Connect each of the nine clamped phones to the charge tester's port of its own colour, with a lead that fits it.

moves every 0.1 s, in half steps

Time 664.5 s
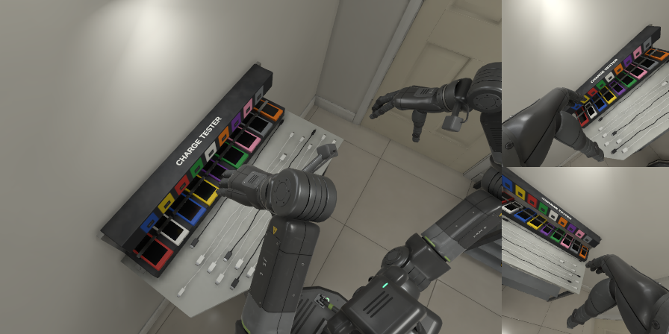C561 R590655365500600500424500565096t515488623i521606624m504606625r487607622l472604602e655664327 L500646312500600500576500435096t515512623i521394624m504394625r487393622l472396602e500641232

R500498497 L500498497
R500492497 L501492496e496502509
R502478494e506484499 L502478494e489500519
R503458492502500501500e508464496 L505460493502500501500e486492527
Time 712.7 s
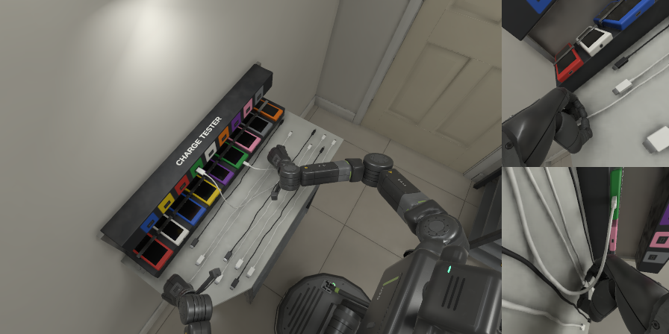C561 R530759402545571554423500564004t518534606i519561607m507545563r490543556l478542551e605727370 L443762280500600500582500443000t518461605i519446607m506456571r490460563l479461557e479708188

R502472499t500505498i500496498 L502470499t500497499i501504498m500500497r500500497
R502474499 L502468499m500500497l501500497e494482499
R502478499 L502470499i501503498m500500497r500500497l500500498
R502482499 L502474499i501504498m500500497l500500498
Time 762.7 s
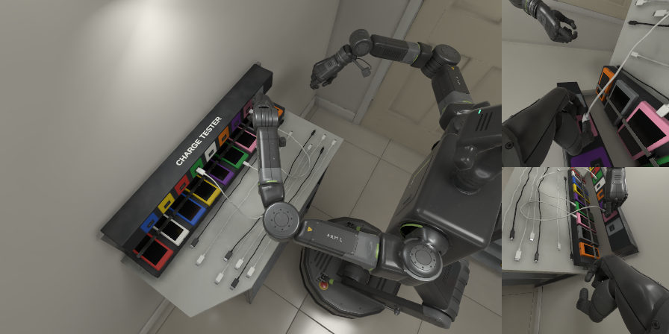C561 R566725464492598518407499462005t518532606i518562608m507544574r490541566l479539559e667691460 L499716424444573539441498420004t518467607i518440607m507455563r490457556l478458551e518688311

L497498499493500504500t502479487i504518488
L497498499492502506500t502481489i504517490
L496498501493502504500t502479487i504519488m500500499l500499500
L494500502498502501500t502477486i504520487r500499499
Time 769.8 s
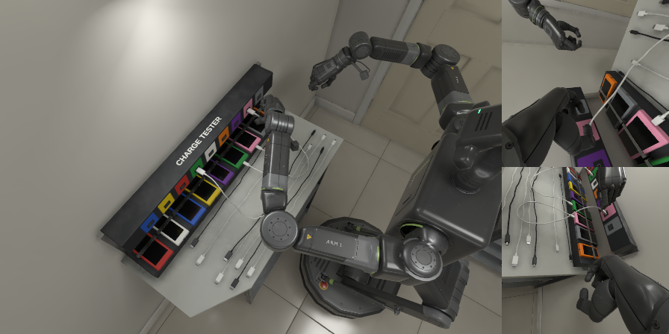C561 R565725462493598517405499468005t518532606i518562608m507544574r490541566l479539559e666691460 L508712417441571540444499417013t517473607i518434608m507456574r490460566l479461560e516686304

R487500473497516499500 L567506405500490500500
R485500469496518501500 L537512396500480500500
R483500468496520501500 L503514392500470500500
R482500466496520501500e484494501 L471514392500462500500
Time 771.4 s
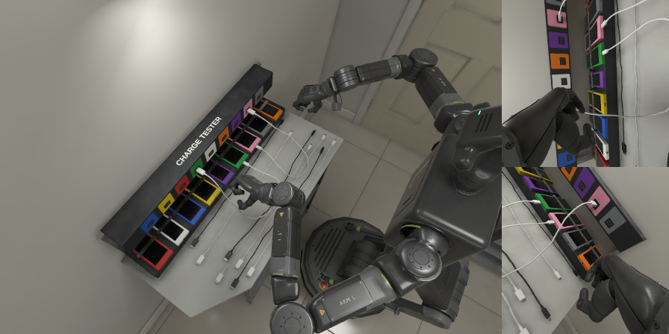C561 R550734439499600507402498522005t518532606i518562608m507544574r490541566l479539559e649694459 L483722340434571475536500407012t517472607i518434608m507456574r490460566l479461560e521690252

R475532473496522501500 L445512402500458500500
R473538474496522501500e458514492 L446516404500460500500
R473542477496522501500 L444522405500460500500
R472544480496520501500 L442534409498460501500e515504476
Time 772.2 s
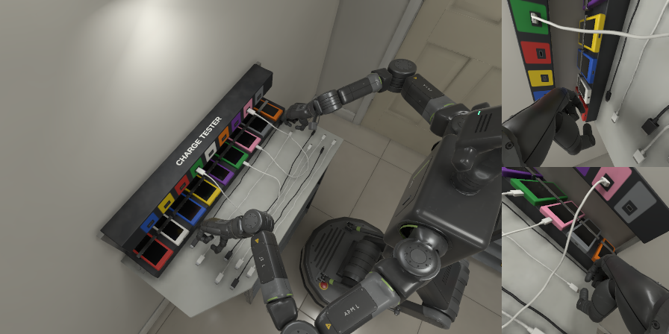C561 R540750431500600501411500545005t518532606i518562608m507544574r490541566l479539559e634702455 L461739307454571446576500435012t517472607i518434608m507456574r490460566l479461560e526693243

R484526491498508501500 L451576463499478503500
R491520494498506501500 L463560474499484503500
R494514494498504501500 L476544485500490500500
L488522493
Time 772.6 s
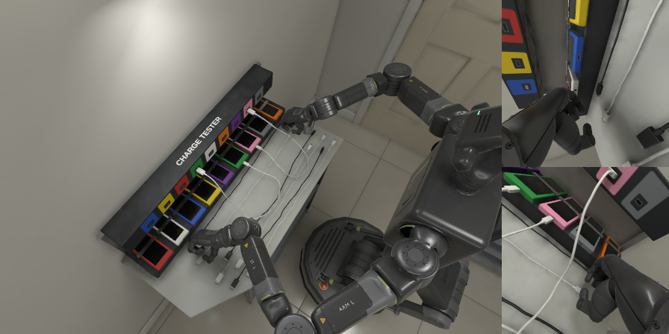C561 R538754430500600500413500548005t518532606i518562608m507544574r490541566l479539559e631705454 L454751302460571442582500443012t517472607i518434608m507456574r490460566l479461560e525698246

R500502500500502500500 L498508497500498500500
hold
hold
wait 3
R504498502 L503494505
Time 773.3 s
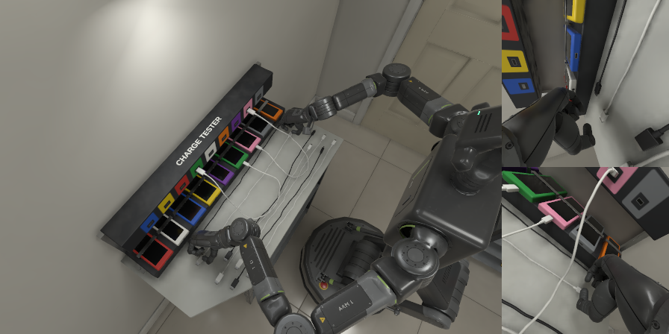C561 R537754430500600500413500549005t518532606i518562608m507544574r490541566l479539559e631706453 L454751302460571442582500443012t517472607i518434608m507456574r490460566l479461560e525698246

hold
R504498502
hold
hold
R501508497500502500500 L503510501
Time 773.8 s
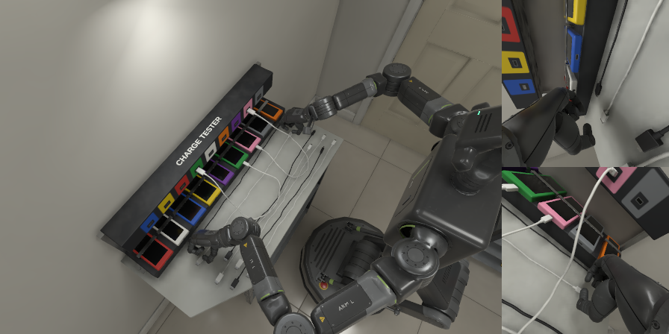C561 R538754430500600500413500549005t518532606i518562608m507544574r490541566l479539559e631706454 L454751303460571442582500443012t517472607i518434608m507456574r490460566l479461560e524698246

R499518496500504500500 L504524499500498500500
R497528492500506500500 L506538501500496500500
R497530492498506501500 L504540499500494500500
R498528494 L504534499
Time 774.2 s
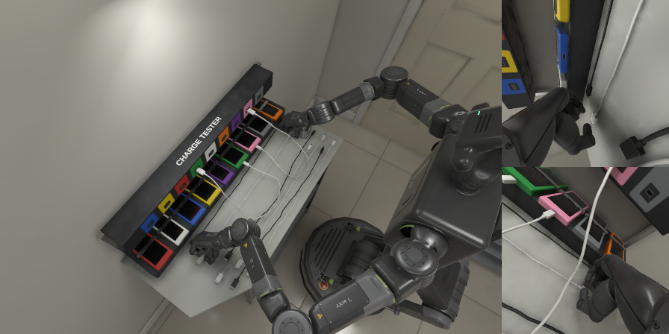C561 R537759429500600500415500552005t518532606i518562608m507544574r490541566l479539559e630708452 L454758302462571441584500446012t517472607i518434608m507456574r490460566l479461560e524701248

R502524496 L504526499
R502516499 L504518502
R503512501 L503512501
R503512501 L502510499
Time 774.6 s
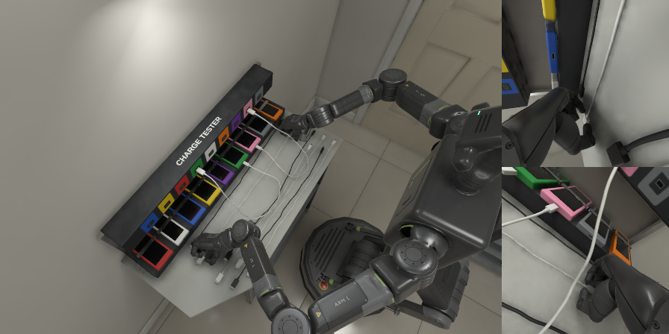C561 R537763429500600499415500552005t518532606i518562608m507544574r490541566l479539559e629710452 L455762303462571441584500446012t517472607i518434608m507456574r490460566l479461560e524703249

R503512501 L502510499
Le498496504
Lt501500500
Ri500500501
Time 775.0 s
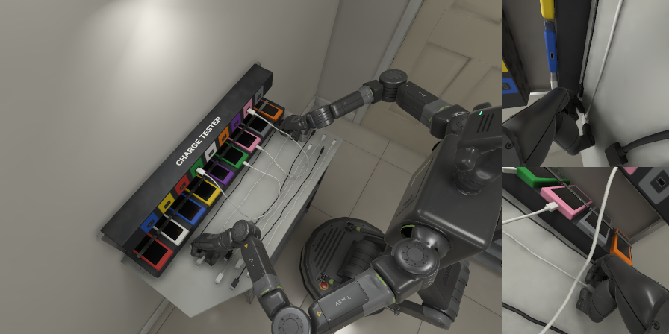C561 R537764429499600500415499552005t518532606i518561607m507544574r490541566l479539559e629711451 L454762303461571441584501446011t516472606i518434607m507456574r490460566l479461560e524702249

hold
Li500500501
Rt500505500i500496501 Lt501496501i500504501
hold
R503504501 Lt501496500i500505500
Ri500496501 Lt501497500i501505500
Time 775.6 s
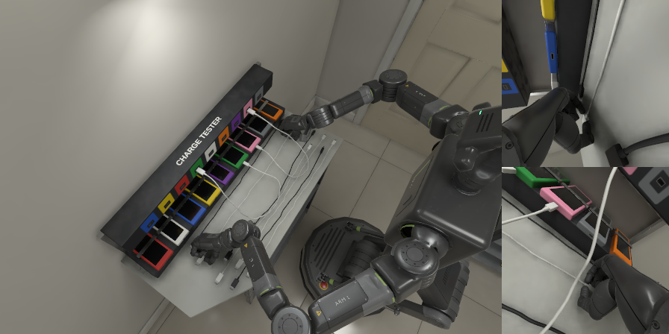C561 R536763429499600500415499552000t518537606i518558607m507544574r490541566l479539559e630711451 L454762303461571441584501446007t517468606i518437608m507456574r490460566l479461560e524702249

R504502499i501496501 Li501505500
L503504498i501505500
R503502498t500502500i501496500 L503502498t501501499i500502499
R503500498t500498500i500498500 L503498498t501497497i501505497m500500498r500499498l500500498
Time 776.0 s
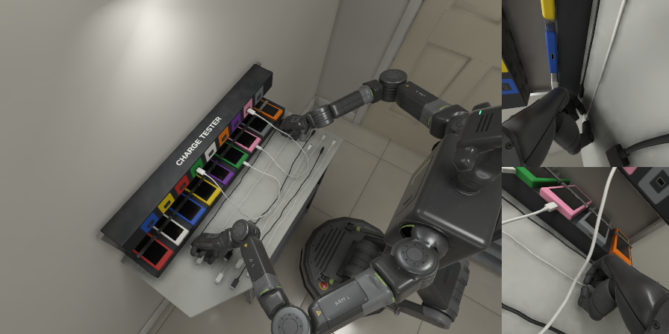C561 R536763429499600500415500552000t518538606i519554607m507544574r490541566l479539559e630711451 L454762303461571441584501446005t517468606i518439607m507456574r490460566l479461560e524702249

R503496498t500502498i500497498r500500499l500500499 L503492498t501493496i501508496m500500497r500500497l501500497
R503492498t501508496i501493496m500500497r500500497l500500497 L504484499t501491496i501509496m500500497
R503486501t502511494i502490494l501500497 L504474499t501492497m500500497r500500497l501499497
R503478501t501510495m500500497r500500497e498484504 L504470499t501495498i501505498m500500497r500500497
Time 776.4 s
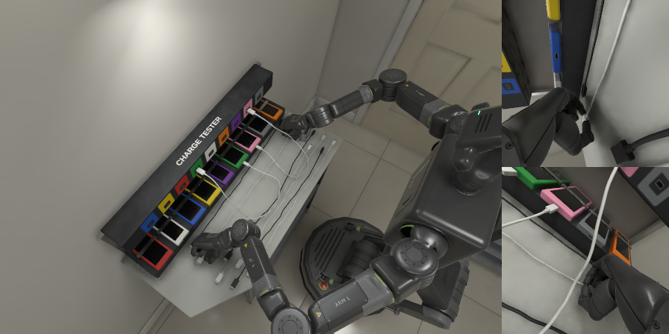C561 R536762429500600499415500552000t518539605i519553607m507544571r490541563l479539557e629710452 L454759303462571441584500446004t518467606i518440607m507456570r490460563l479460556e524701249

R504472502m500500497r500500497l501501498 L503470501t501496499i501504499m500500497l500500498
R503470501m500500497l501500498 L503472501t500496499m500500497r500500497l500500498
R503468501m500500497r499500497l500500498 L501476502m500500497l500500498
R503470501m500500497r499500497l500500498 L500478500t500495498i501505498m500500497r500499497l500499498
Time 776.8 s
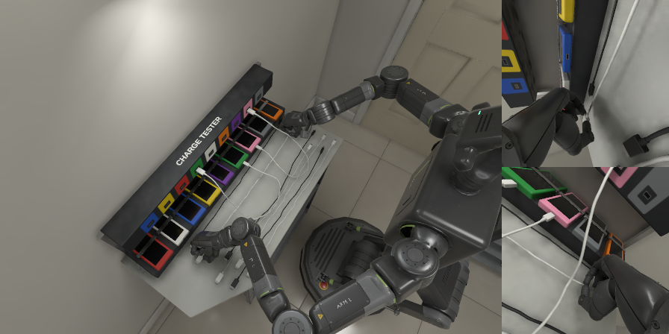C561 R537757429500600499415500552000t518539605i519553607m507544568r490540560l479539554e629707452 L454755303462571441584500446004t518467606i519440608m507456567r490460559l479460554e524700248

R503476501 L502484499
R503484501t501510495m500500497r500501497l500501498 L502488499m500500497r500499498l500499498
R502490499 L503492501
Rm500500497l500501498
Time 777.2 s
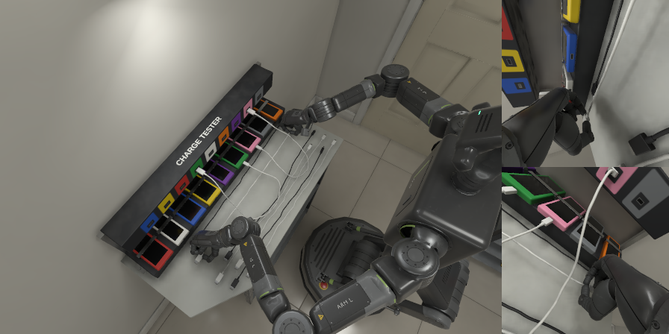C561 R537754429500600500415500552000t518539605i519553608m507544565r490541557l479540552e629706453 L454753303462571441584500446004t518467606i519440608m507456564r490459557l478459552e524699248

Lm500499499r500499499
Ri502490494m500501498r500501499l500501499
hold
R503498501 Lr499499499
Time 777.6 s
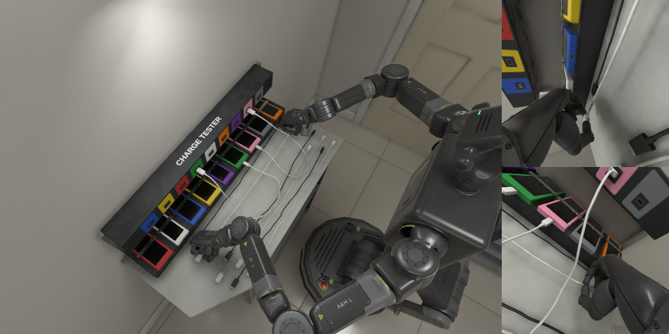C561 R537754429500600500415500552000t518539605i520553608m507545562r490542556l478541551e629706453 L454753303462571441584500446004t518467606i519440608m507455563r490458557l478459551e524699248

hold
L503498498
hold
hold
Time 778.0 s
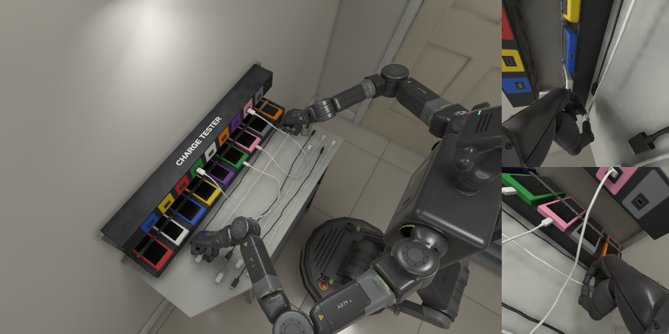C561 R537754429500600499415500552000t518539605i520553608m507545562r490542556l478541551e629706453 L454753302462571441584500446004t518467606i519440608m507455563r490457556l478459551e524699247

L503498501
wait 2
R514496493 L519494489
R527494482 L539492479
R545492470 L565486461
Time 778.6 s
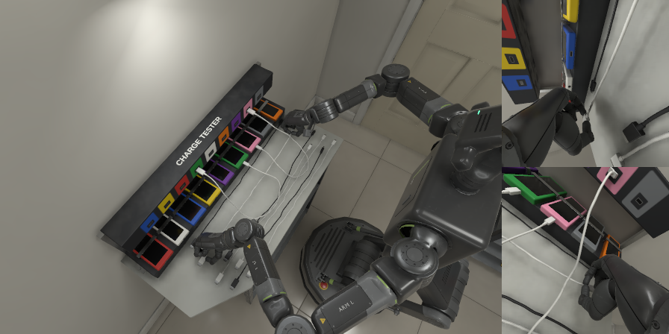C561 R539754427500600499415500552000t518539605i520553608m507545562r490542556l478541551e630706453 L459753300462571441584500446004t518467606i519440608m507455563r490457556l478459551e525699245

R557490460 L583484452
R569490452e526496509 L596482446i500506497
R574490446 L603478446500502500500t500494497i501507496
R579490445 L603464460500508500500t500492497i501508496
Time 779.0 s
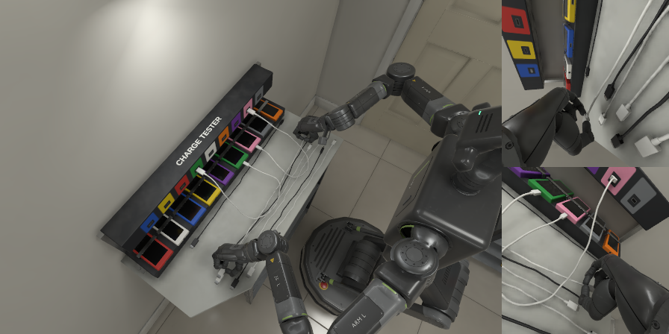C561 R552752417499600500415500552000t518539605i520553608m507545562r490542556l478541551e635706455 L476749290461571441583501445005t518467606i518440608m507455563r490457556l478459551e534695233

R579488445 L599446480500514500500t501491496i502509495
R572488450497494499500 L583426512499522498500t501490496i502510495
R561488457497484499500 L567412539499530498500t501489495i502511494
R533490478496476501500 L552412564499536498500
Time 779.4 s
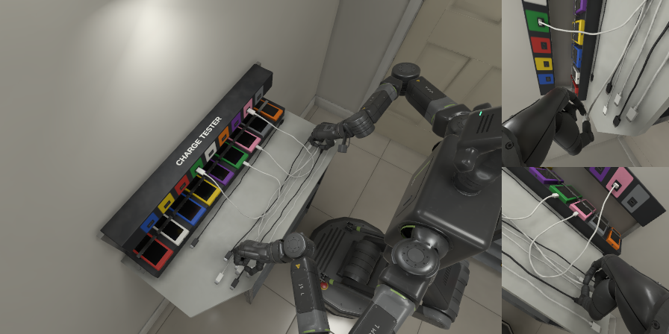C561 R565750408499600499412500547000t518539605i520553608m507545562r490542556l478541551e640707456 L491736293452571448574500432004t518467606i518440608m507455563r490457556l478459551e541690224

R509492496494470502500e539484512 L545420575498538501500
R488494511492468503500e539480512 L540436586500540500500t501491496i502510495
R479494516492466503500 L538452590500542500500t500494498i501506497r500499499l500499499
R473494520492466503500 L536468594500542500500t500495498i501505497e464498536
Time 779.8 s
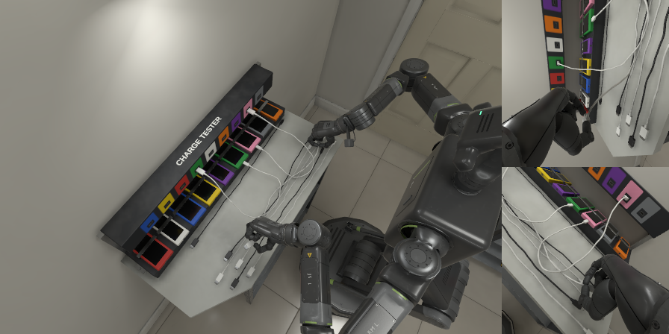C561 R563749409498600494404500527000t518539605i520553608m507545562r490542556l478541551e646704458 L498725309440571462553500415004t518467607i518440608m507455563r490457556l478458551e538689228

R471494522492466503500 L534482595500542500500
R469494525493468504500 L532488599500542500500
R469496525493468504500 L531494597500542500500
R469496525493468504500 L529494598500542500500
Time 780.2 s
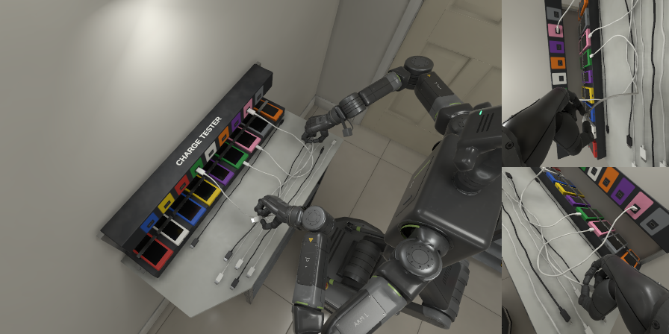C561 R557748413498599489400499506000t518539605i520553608m507545562r490542556l478541551e650702458 L504723328432570480529500404005t518467607i518440608m507455563r490457555l478458550e530690236

R468494524492466503500 L531494597500542500500
R468494524492468503500 L531492597502542499500e467502558
R468494524493468504500 L531492597502542499500e468498557
R468496524493468504500 L529492598500542500500i501506497
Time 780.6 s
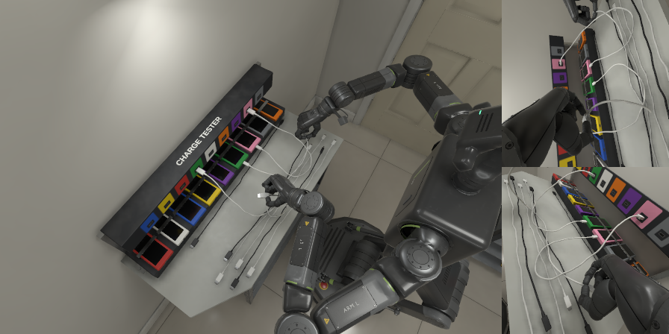C561 R550748418499599484401497485000t518539605i520553608m507545562r490542556l478541551e648701458 L509722347429571499502500400005t518467607i518440608m507455563r490457555l478458550e523691247

R468494524493466504500 L529494598500542500500t500493497i501507497
R467494522493466504500 L525492596500542500500t500495497i501506497
R464494519493466504500 L520488595502542499500t500495498
R464496514493468504500 L507482594502542499500t500494497
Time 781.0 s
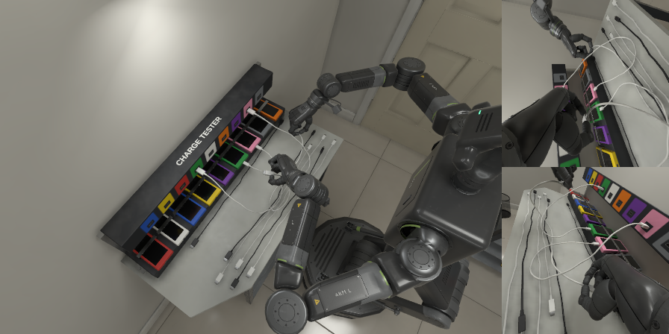C561 R544747422501598480407493465000t518539605i520553608m507545562r490542556l478541551e642702457 L513721367432571517475499403005t517467606i518440608m507455563r490457555l478458550e518691259

R463498510493468504500 L493478594502542499500t500493497i501507496
R458498502493466504500 L469472590500540500500t501492496i502509495
R452498493493468504500 L448466588501538502500t501491496e488472554
R450500478495472503500 L433466576503530501500t501489495i502511494
